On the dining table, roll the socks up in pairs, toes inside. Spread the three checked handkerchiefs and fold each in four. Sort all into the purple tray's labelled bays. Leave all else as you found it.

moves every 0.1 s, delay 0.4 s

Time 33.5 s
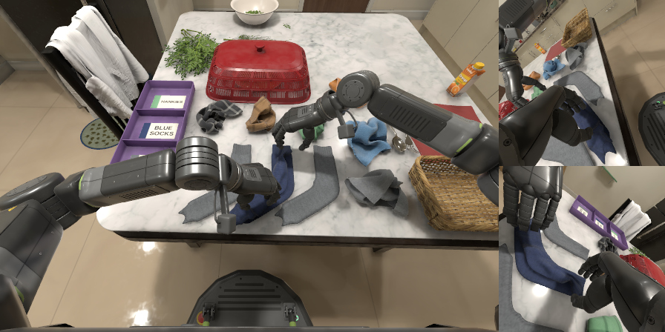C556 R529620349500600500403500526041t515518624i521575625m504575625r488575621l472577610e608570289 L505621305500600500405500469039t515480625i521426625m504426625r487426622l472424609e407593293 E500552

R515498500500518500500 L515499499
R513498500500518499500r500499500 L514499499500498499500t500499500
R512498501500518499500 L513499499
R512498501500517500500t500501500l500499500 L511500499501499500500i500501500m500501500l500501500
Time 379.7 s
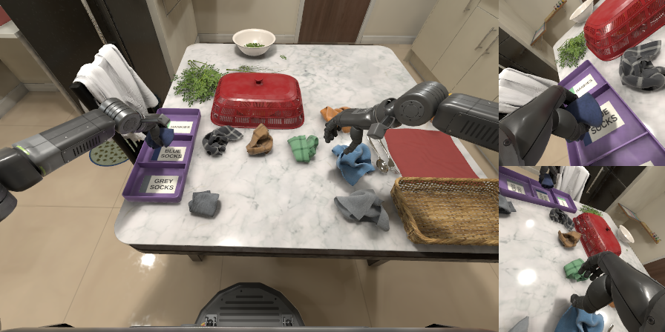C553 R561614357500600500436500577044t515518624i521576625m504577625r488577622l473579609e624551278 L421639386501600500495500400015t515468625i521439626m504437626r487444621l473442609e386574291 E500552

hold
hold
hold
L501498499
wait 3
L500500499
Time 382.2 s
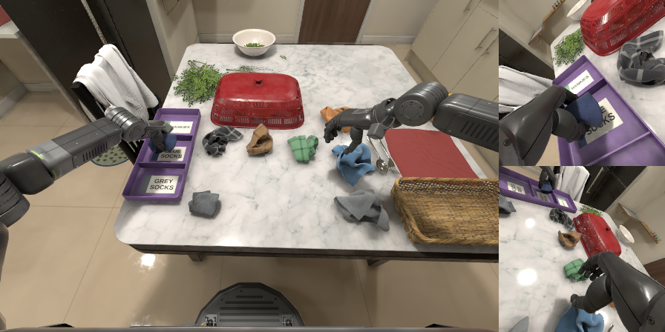C553 R561614357499600500436499577044t515518624i521576625m504577625r488577622l473579609e623551278 L422647386501600500494500400015t515468625i521439626m504437626r487444621l473442609e389577293 E500552

L500504499
L500505500
L500505500
L500505500
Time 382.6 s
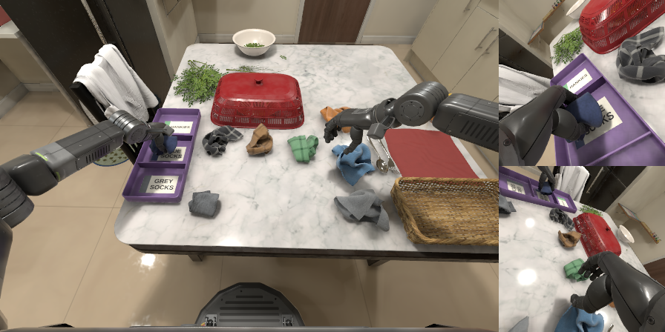C553 R561614357499600500436500577044t515518624i521576625m504577625r488577622l473579609e623551278 L422650386501600500494500400015t515468625i521439626m504437626r487444621l473442609e390578293 E500552

L500504499
L500504499
L500503499
hold
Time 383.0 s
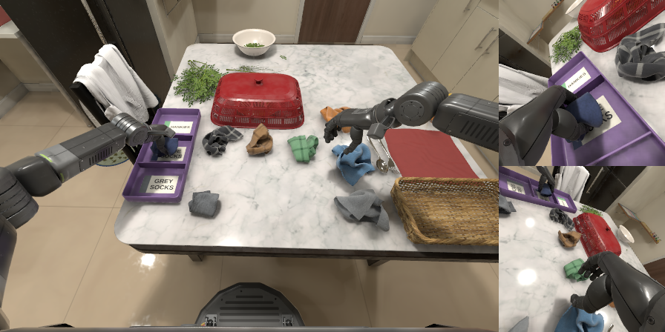C553 R561614357499600500436500577044t515518624i521576625m504577625r488577622l473579609e623551278 L422652387501600500494500400014t515468625i521439626m504437626r487444621l473442609e391579293 E500552

hold
hold
Lt500499500
Lt500501500i500499500m500499500r500496500l499496500
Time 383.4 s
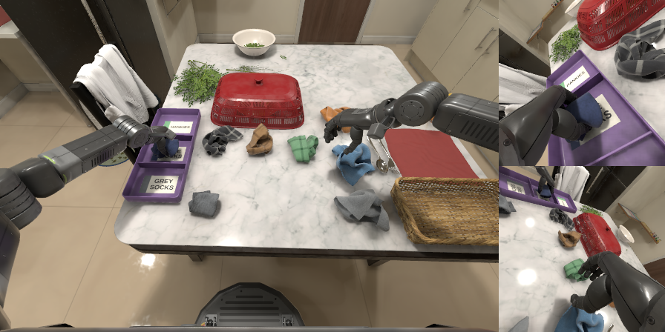C553 R561614357499600500436499577044t515518624i521576625m504577625r488577622l473579609e623551278 L422654387501600500494500400014t515468625i521439626m504437626r487444621l473442609e391580293 E500552

Lt500504500i500496500m500498500r500492500l500491500
Lt500504500i500496500m500497500r500491500l500491500
Lt500504500i500496500l500494500
Li500499500
Lt500501500
hold
Lt500502500i500498500m500498500r500497500l500497500
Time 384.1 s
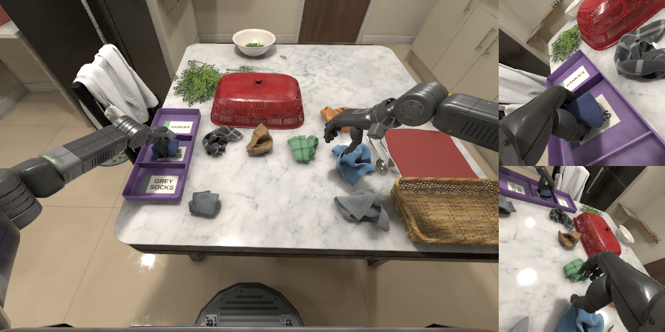C553 R561614357499600500436500577044t515518624i521576625m504577625r488577622l473579609e623551278 L422654387501600500494500400022t515472625i521435626m504434626r487435621l473433609e391580293 E500552

hold
hold
hold
Lt500503500i500497500m500497500r500497500l500497500
hold
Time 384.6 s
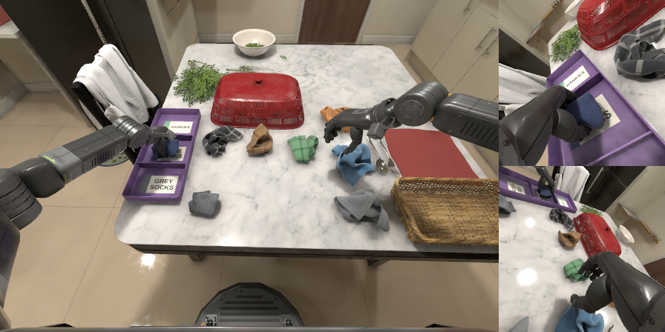C553 R561614357499600500436500577044t515518624i521576625m504577625r488577622l473579609e623551278 L422654387501600500494500400026t515474625i521433626m504433626r487432621l472431610e391580293 E500552

hold
hold
Lt500503500i500497500m500497500r500497500l500497500
hold
Lr500498500
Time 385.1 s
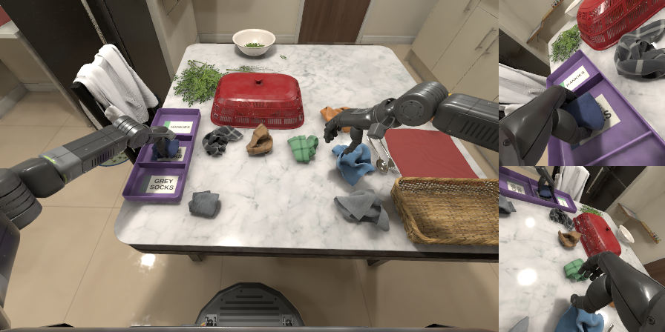C553 R561614357499600500436500577044t515518624i521576625m504577625r488577622l473579609e623551278 L422654387501600500494500400033t515477625i521429626m504429626r487428622l472427610e391580293 E500552

hold
Lt500503500i500497500m500497500r500498500l500497500
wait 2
L500499499500500501500
Lt500503500i500497500m500498499r500497500l500497500
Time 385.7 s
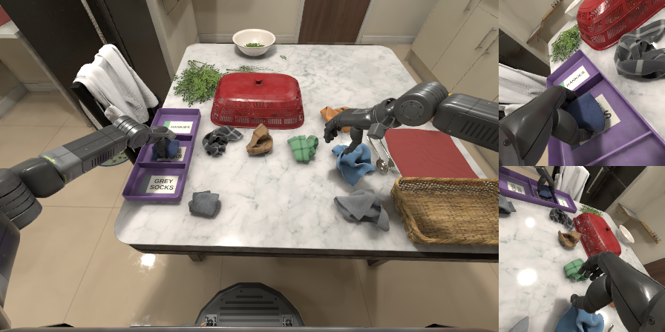C553 R561614357499600500436500577044t515518624i521576625m504577625r488577622l473579609e623551278 L422654387501600500494500400039t515480625i521426626m504426626r487425622l472424610e391580293 E500552

hold
hold
Lm500499500
Lt500503500i500498500m500497500r500497500l500497500
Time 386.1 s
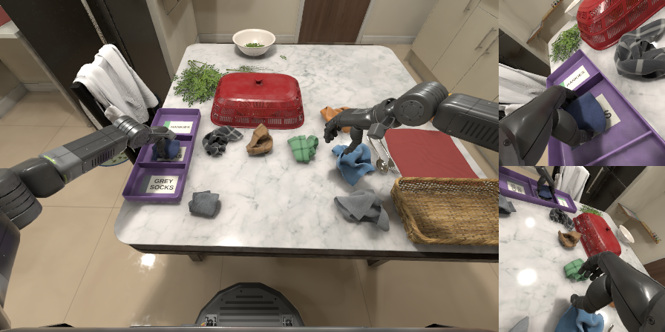C553 R561614357499600500436500577044t515518624i521576625m504577625r488577622l473579609e623551278 L422654387500600500494500400044t515483625i521424626m504423626r487424622l472421610e391580293 E500552

hold
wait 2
Lt501503500i500497500m500497500r500497500l501498500
hold
hold
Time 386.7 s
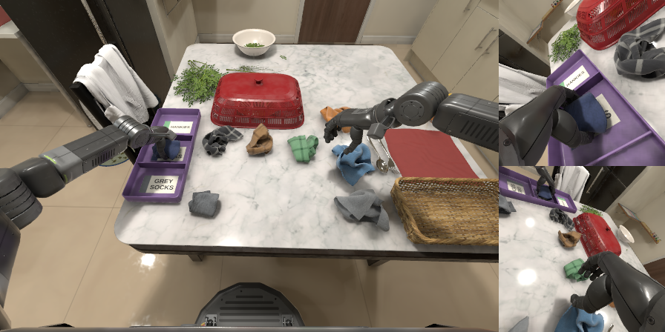C553 R561614357499600500436500577044t515518624i521576625m504577625r488577622l473579609e623551278 L422654387500600500494500400053t514487625i521419626m504419625r487419622l472416610e391580293 E500552

hold
Lt500503500i499497500m500497500r500497500l500497500
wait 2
Li500499500
L500498499t500503500i500497500m500497500r500497500l500498499
hold
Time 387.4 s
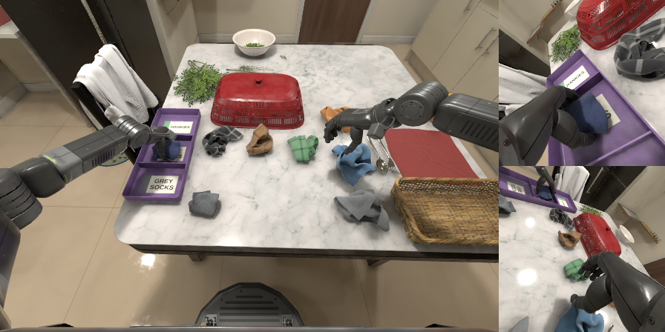C553 R561614357499600500436499577044t515518624i521576625m504577625r488577622l473579609e623551278 L422654387500600500494500400060t515491625i521416626m504416625r487415622l473413609e391580293 E500552

hold
Ll500499500
Lt500503500i500497500m500497501r500497500l500497499
Ll500498500
Lt500505500i500495500m500495500r500496500l500497499
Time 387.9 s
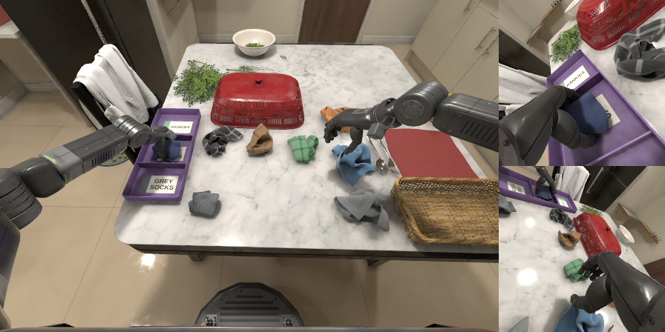C553 R561614357499600500436500577044t515518624i521576625m504577625r488577622l473579609e623551278 L422653387500600500494500400069t515495625i521411626m504411625r487410622l473409608e391580293 E500552

hold
L500498500t500504500i500496500m500495500r500496500l500496498
L500496500m500496500
L500494499t500504500i500497500m500494500r501496500l500497498
L500491499m500495499
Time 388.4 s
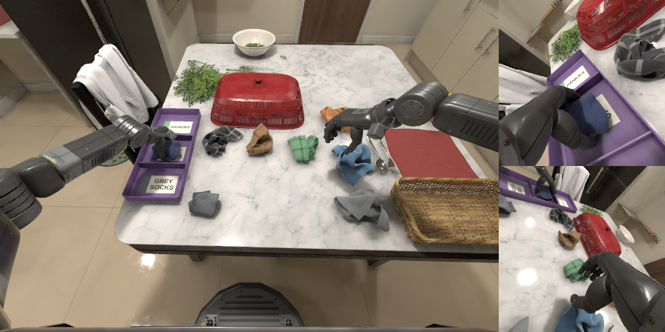C553 R561614357499600500436499577044t515518624i521576625m504577625r488577622l473579609e623551278 L422653387500600500494500400077t515499625i521407626m504407626r487407622l472406607e391580293 E500552

L500488499t500504500i500496500m500494499r500496500l499494497
L500486499m500495499
L500486499t500502500i500498500m500498500r500497500
L500484499m500501501
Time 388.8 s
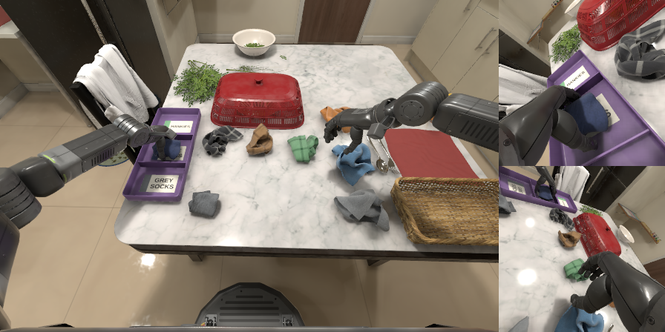C553 R561614357499600500436500577044t515518624i521576625m504577625r488577622l473579609e623551278 L422652387500600500494500400087t515504625i521403626m504402626r488402622l473405607e391579293 E500552

L500483499t500501500i500499500m500501501r500498500l499495498
L501480498e494489500
L501478498t500502500i500498500m500499500r500498500
L501476498
